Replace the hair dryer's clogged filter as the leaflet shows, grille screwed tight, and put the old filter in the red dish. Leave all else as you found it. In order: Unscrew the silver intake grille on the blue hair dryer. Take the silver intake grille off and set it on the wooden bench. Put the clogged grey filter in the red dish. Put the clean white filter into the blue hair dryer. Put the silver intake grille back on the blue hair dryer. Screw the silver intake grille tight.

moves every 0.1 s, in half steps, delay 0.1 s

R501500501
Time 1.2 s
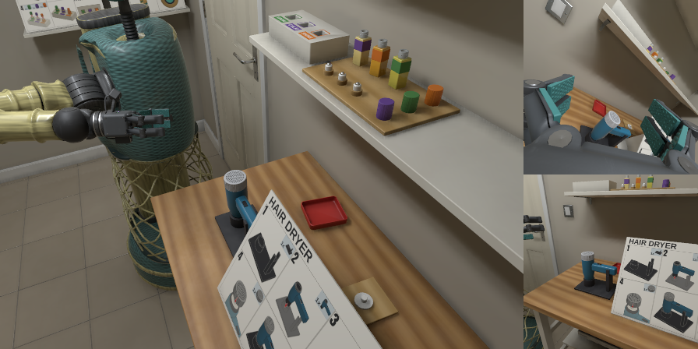C540 R435622454599507511512462408112e258613447

R510502498500500506500
R523502491497500514500
R538502487495498523500
R548506482496498530500
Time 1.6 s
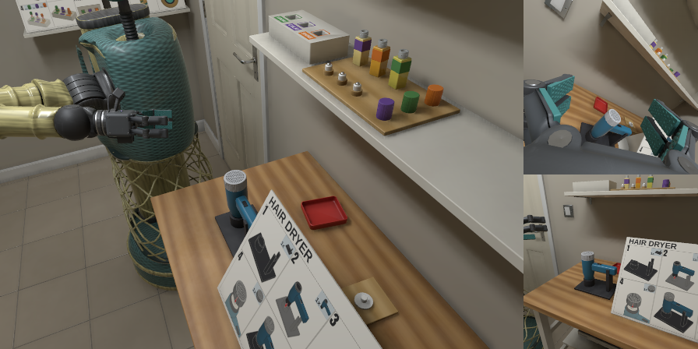C540 R438622452598514511515462409112e261606448

R549508478495500534500e580350530
R548506477495500537476e588356538
R546508475496500538500e598362545
R545508477495500540500e605372547
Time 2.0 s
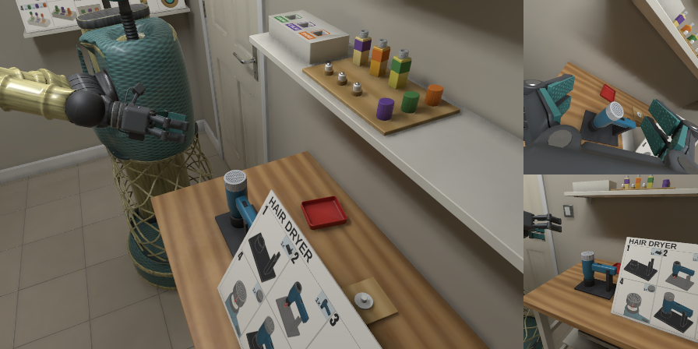C540 R449624447592538512527464410107e278576453

R546508478495500540500e610388545
R548510477495502543500e621400545
R548514474495502548500e631416541
R549516472494502552500e636434532
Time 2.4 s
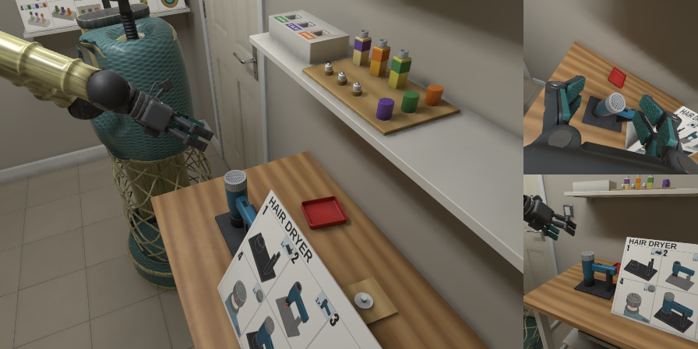C540 R459626442575565510537472411088e302552462

R552520472494504558500e650452520
R555526470492504568500e668474507
R553532471491504569500e675490503
R545534477491502564500e670496517
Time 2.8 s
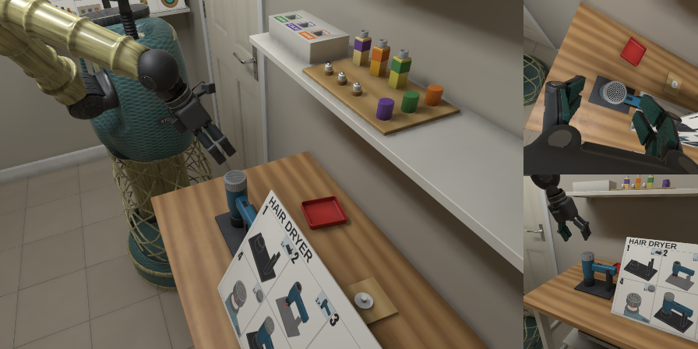C540 R470631435537593506545488411088e334542466

R530526487491502550500e640496528
R517518494492500534500
R508512497496500521500
R503510497497500511500
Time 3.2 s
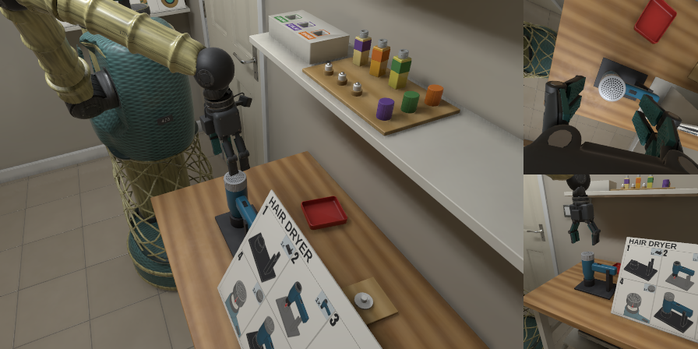C540 R476636432505600501546498411088e364541470

R501506499499500507500
hold
hold
R500502500
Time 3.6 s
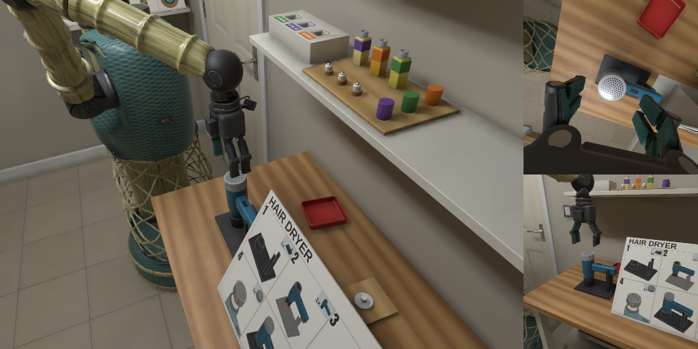C540 R476637432500600500546500411088e369541471

hold
hold
hold
R503518503500526500486
R506540503500550500500e533494524
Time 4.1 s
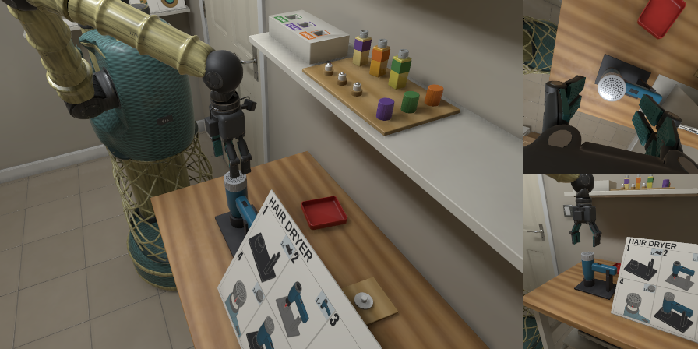C540 R476637432500600500546500411088e369542471

R507552501499550501500e536500521
R504552501499540501500e531502514
R500544500500522500500
R500530500499506499460
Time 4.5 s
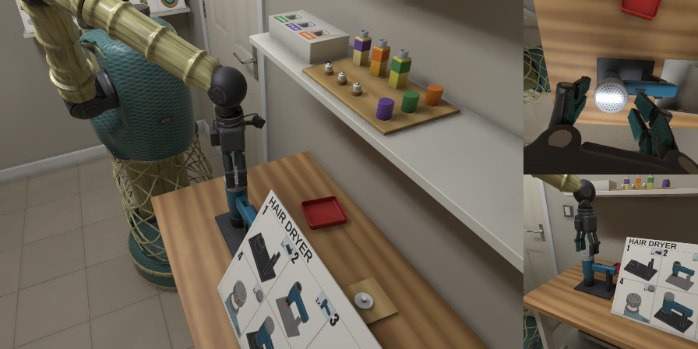C540 R478647432499600500513500401074e377541476

R500516500499502499460
R499504501500500500460
R499500501500500500490
R499502501500500500490
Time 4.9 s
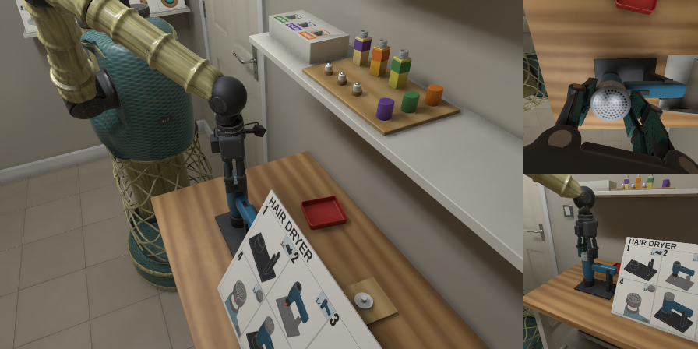C540 R478651432500600500510500400055e378542475

R500502503500500500490
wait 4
R499500501500464500500
R500500503500426500500e468524450
R500500500500406500500
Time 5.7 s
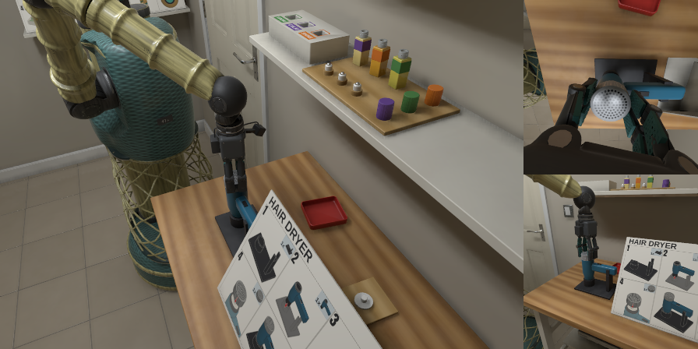C540 R478651432500600500520500402055e377542474

R500500500503400500500e464536437
R501500501503398500500e464540434
R501500501503398500500e467544437
R501500501503398500500
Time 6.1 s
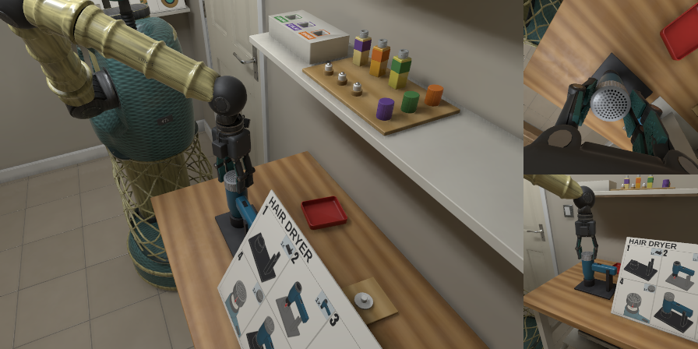C540 R478651432500600499581500441055e369550461

R501500501501398501500e474548444
R501498501501398501500
R500498500501398501500e481548451
R503498500501396501500
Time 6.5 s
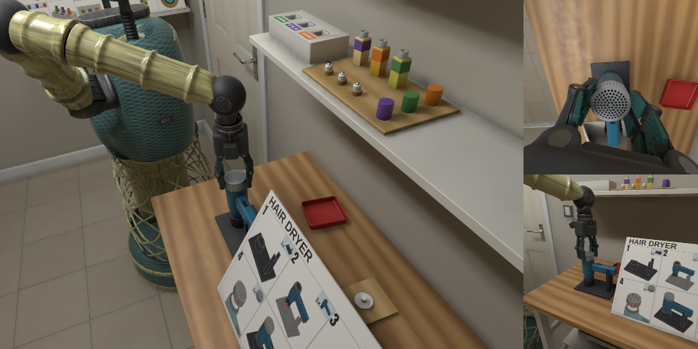C540 R477651432501600499599500514055e363559449

R503498500501398501500e490546459
R503498500501400501500
R503498500501398501500e492544465
R503498500501398501500
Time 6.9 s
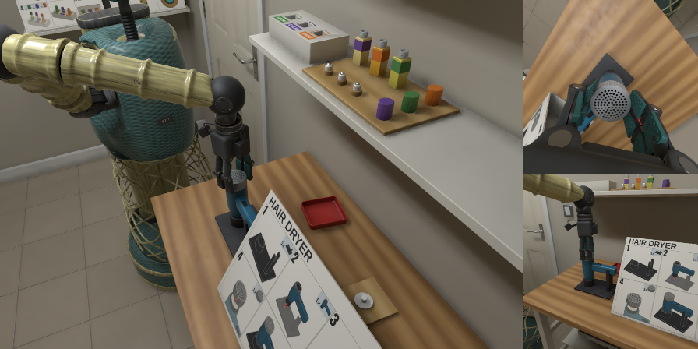C540 R477651432501600500560500580055e360569440

R503498500500400500500e495542470
R503498500500398500500
R503498500500398500500e497540475
R503498500500400500500
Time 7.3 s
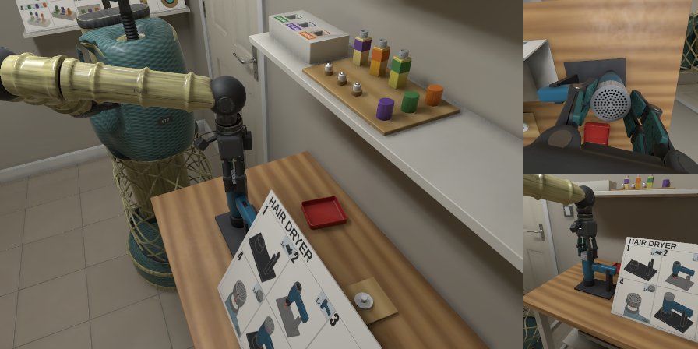C540 R477651432500600500486500599055e358578434

R503496500500398500500e498536479
R503496500500398500500e500540477
R503496500500400500500
R503496500500398500500e500532483
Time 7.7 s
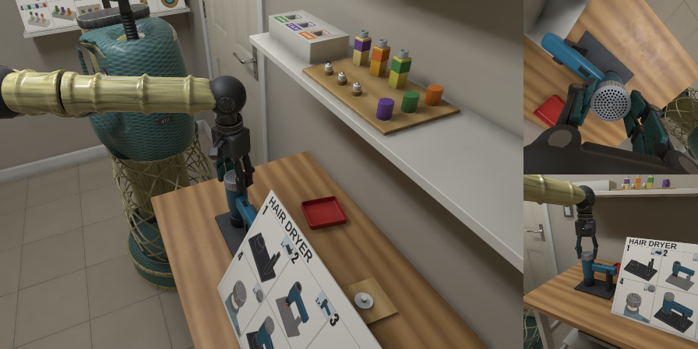C540 R477651432500600500420500560055e357586429

R503496500500398500500
R503496500500400500500e503532486
R503496500500398500500
R503496500500398500500e504532487
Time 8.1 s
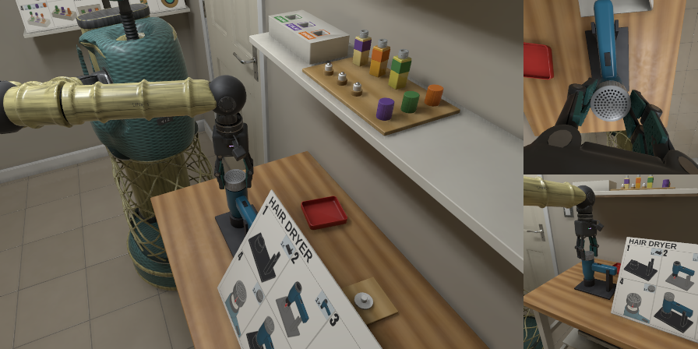C540 R477651432500600500401500487055e357593425

R501496501500398500500
R503496500500398500500e503528489
R503496500500400500500
R501496499500408500500e506524491
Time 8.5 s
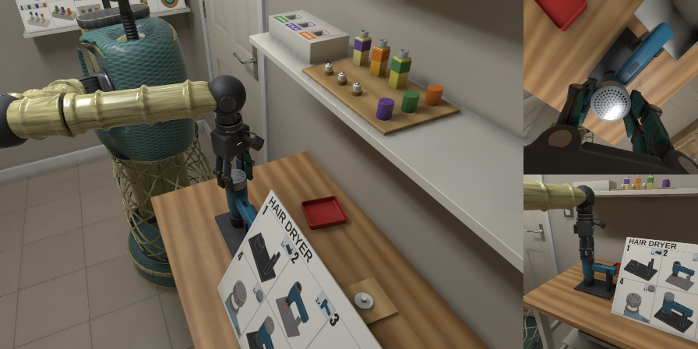C540 R477651432500600500439500421055e358600423

R501496499499422501513
R501496499499454501500
R501496501500486500500
hold
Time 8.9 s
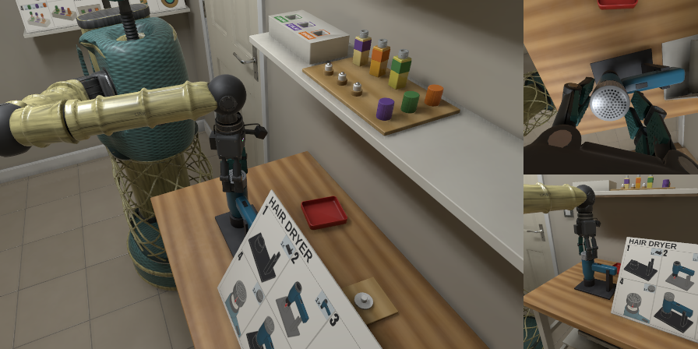C540 R478651432500600500490500401068e358603421

hold
hold
R500500500500532500500e501498501
R500500500500566500500
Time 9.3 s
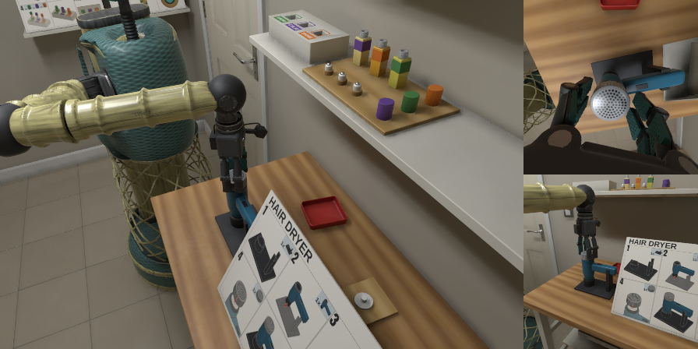C540 R478651432500600500487500401068e358603421

R499500501500584500500e499480507
R500498503500594500500
R500500503500600500500e499474510
R500500503500600500500
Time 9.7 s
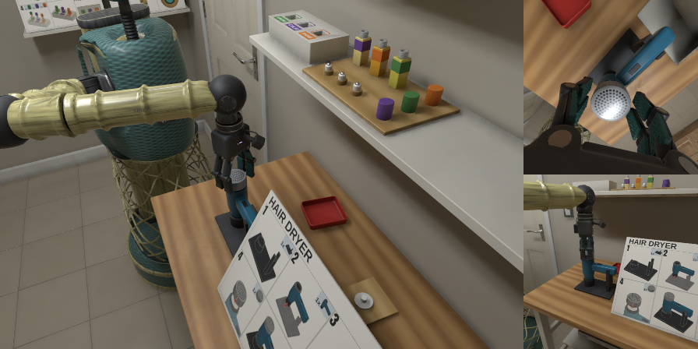C540 R477651432500600500428500430068e358599423

R501500501500600500500e499476510
R500500500500600500500
R499500501500600500500e497470514
R500500503499598499500
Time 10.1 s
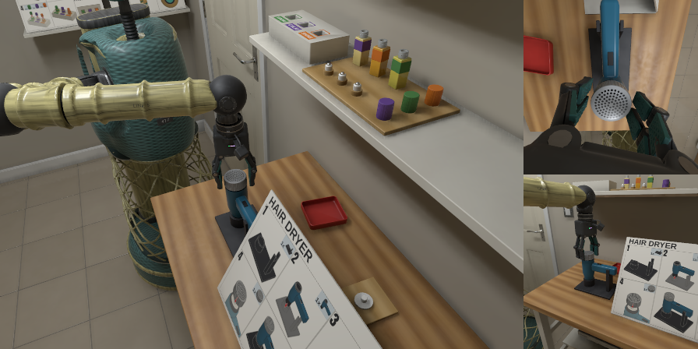C540 R477651432500600501400500500068e357593425

R500498503500584500500e502474513
R501498501500566500500
R500500500500536500500
hold
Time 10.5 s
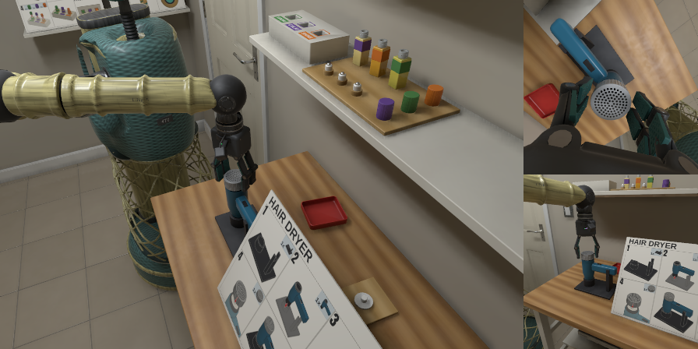C540 R477651433500600500416500555068e357587428

R500498500500502500500
R500500500500500500460
R501500501500500500460
R501500501500500500460
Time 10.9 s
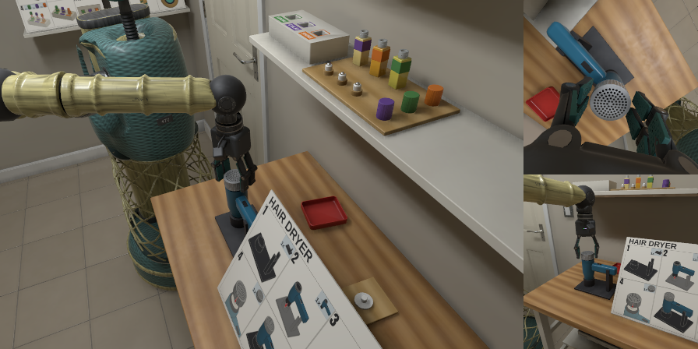C540 R477651433500600501418500557061e357586429

R499500501500498500460
R499500501500494500490
R499498501500468500490e500516492
R499498501500440500490
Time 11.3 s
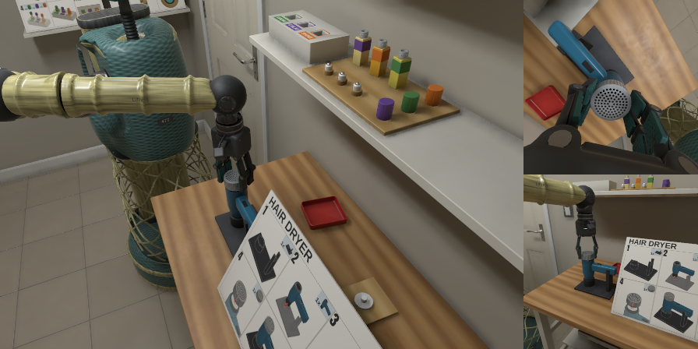C540 R477651433500600500415500553055e357586429

R499498501500416500500e501526487
R499496501500404500500e501532484
R500496500500398500500
R501496501500398500500e503526489
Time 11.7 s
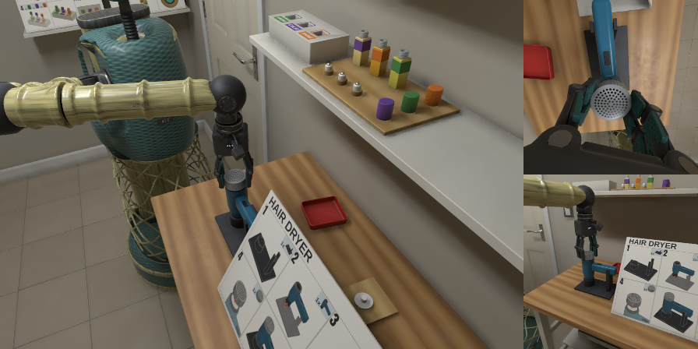C540 R477651433500600500401500490055e357592426

R501494501500400500500e504532487
R501492501500400500500
R501492501500400500500e504526490
R501490501500400500500e504526490
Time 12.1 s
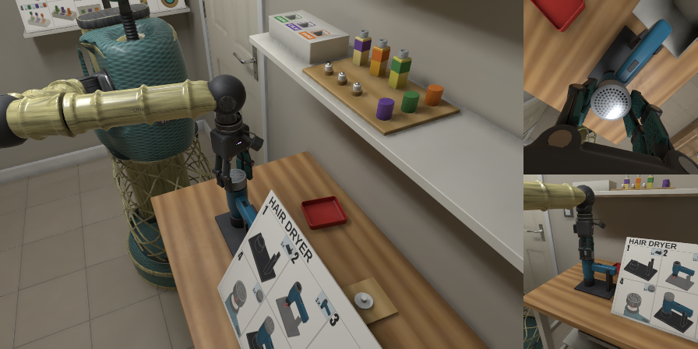C540 R477651433500600500436500423055e357598423

R501490501500416500500e504520493
R501490501500438500500e504512496
R503494503500464500500e504506499
R501502501
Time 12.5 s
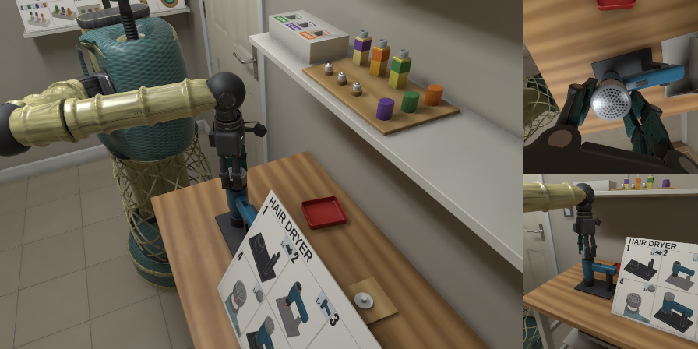C540 R477649433500600500488500401055e358603421

hold
hold
R501484501
R499468504
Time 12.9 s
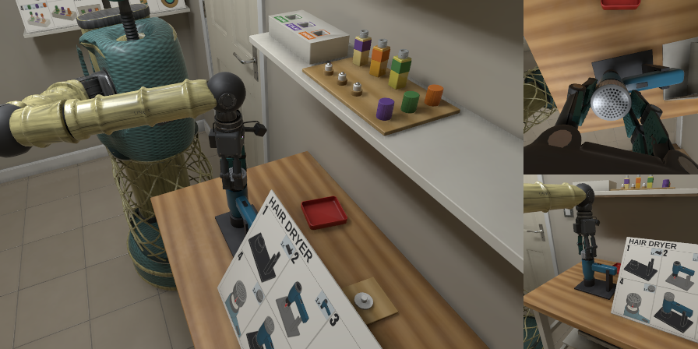C540 R477649433500600500491500400055e358603421

R485464513500502500500
R465474522500504500500e472488500
R443488536500506500500e449496495
R427504546500508500500e433500494
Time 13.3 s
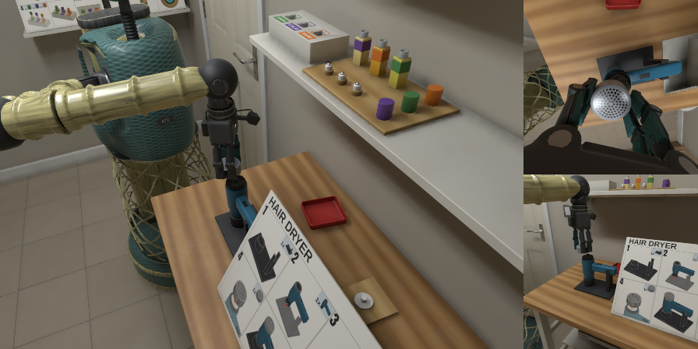C540 R472643436501600500489500401055e355600422

R423524548500510500500e431506494
R426544545501512501500e435516492
R438564538503514503500e448524491
R451580528503514503500e459530491
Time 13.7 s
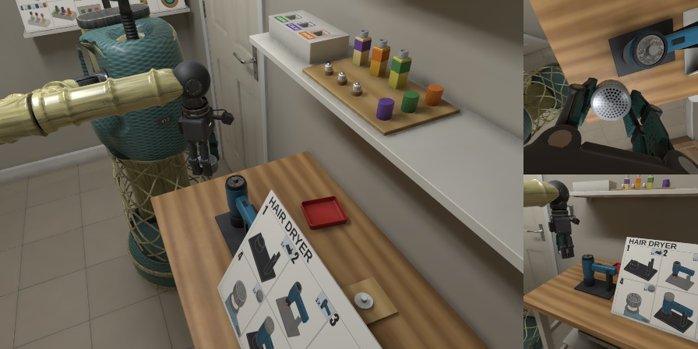C540 R456650446501600499481499402055e340601421

R465590519501514501500e472536489
R472594515500514500500e477538489
R479596510500514500500e483538489
R480594509500514500500e486540489
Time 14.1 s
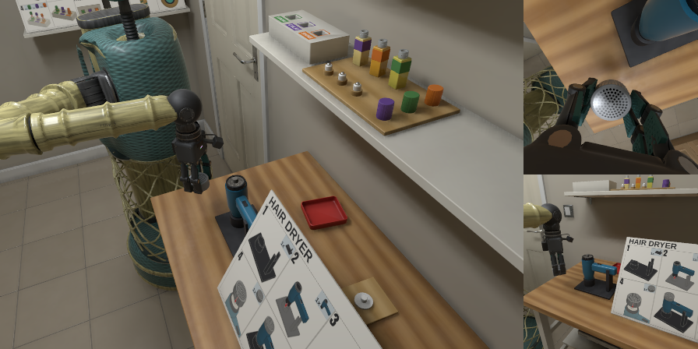C540 R448670450500600500470500405055e333609418

R485582507500510500500e490536490
R487568507500506500500e491532492
R496546504
R499530501500502500517
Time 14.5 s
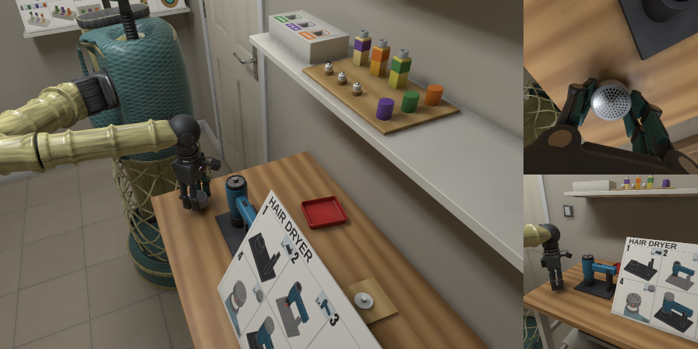C540 R445687452500600500463500407055e331617416

R501512501
hold
hold
R500500500
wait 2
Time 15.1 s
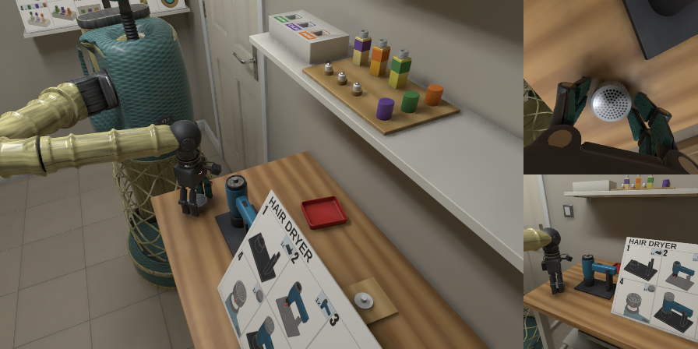C540 R445690452500600500463500407073e331618416

hold
R501486501
R501468501
R506452497499502496500e494482506
R513444493493504490500e489480506
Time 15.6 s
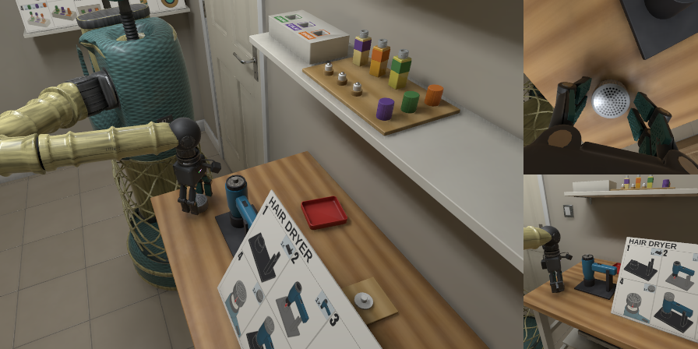C540 R445687452500600500463500407073e331616416

R524432487487508482500e486472509
R535422484483514472484e482468510
R546416478478516465500e482468510
R553412471477518461500e486468512
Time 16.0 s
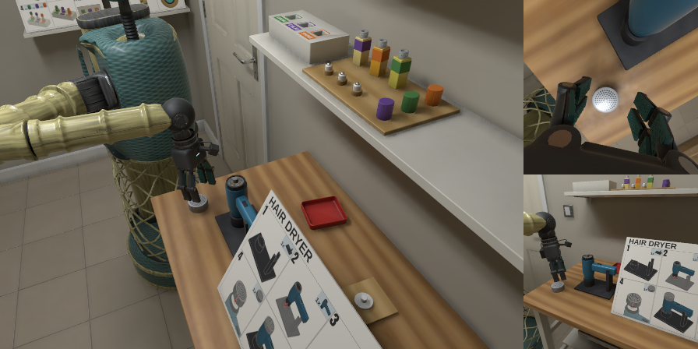C540 R450672449513599491457497410068e328611418

R560416467478516462500e494474509
R563420464481514465500e507478507
R566424461485512472500e517478505
R566430461488508478500e527482504
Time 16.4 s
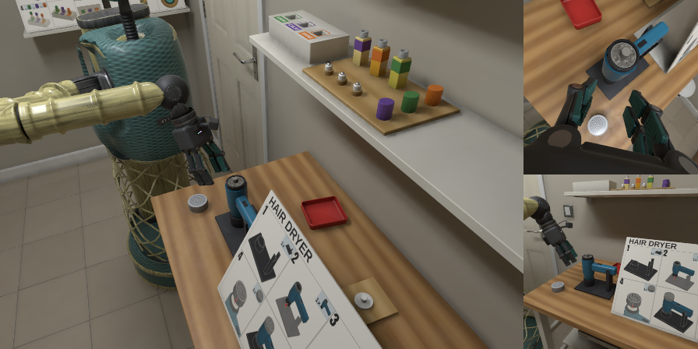C540 R463653442537589472445497417057e327604420

R560440464490506482500e525486502
R549452470493506485500e523488503
R534468480496504490500e517492503
R521480487497502494500e510496501
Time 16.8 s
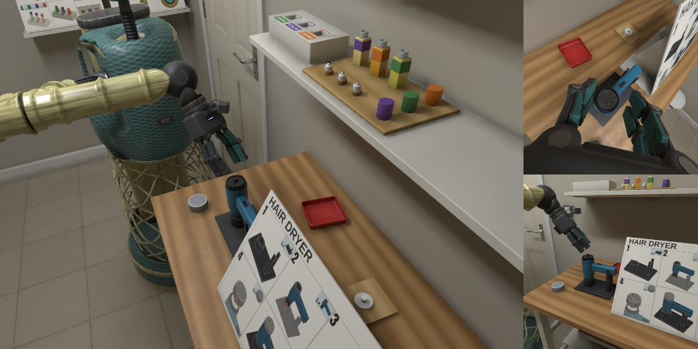C540 R476640434547581464440499420057e333601421

R513490493
R507494496497500497500
R504498499
hold
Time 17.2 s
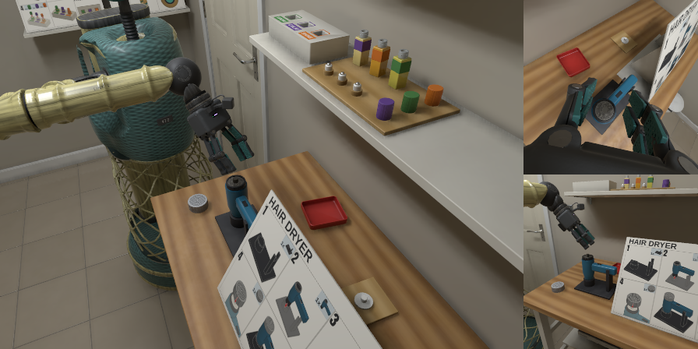C540 R479637432549579462439500420057e335600421

hold
hold
R500500500
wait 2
R500516500501500499470
R500534500
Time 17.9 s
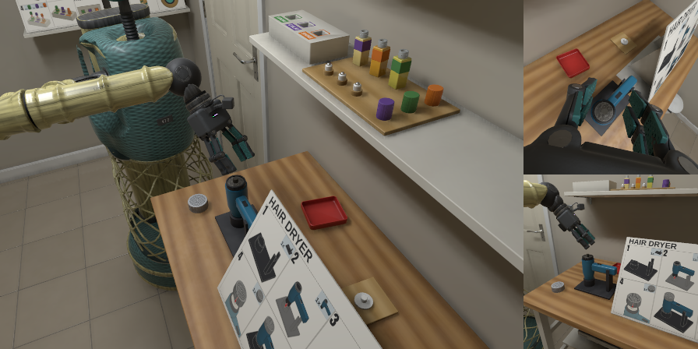C540 R479637431549578462439500420057e335600421

R499538499e498520493
R499532499e501520493
R500524500499500499500
R500518500
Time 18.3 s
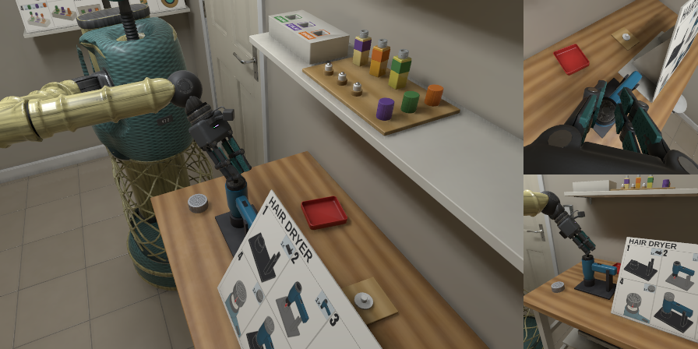C540 R479645431550578462439500420026e334604420

hold
hold
R501500501500500500474
hold
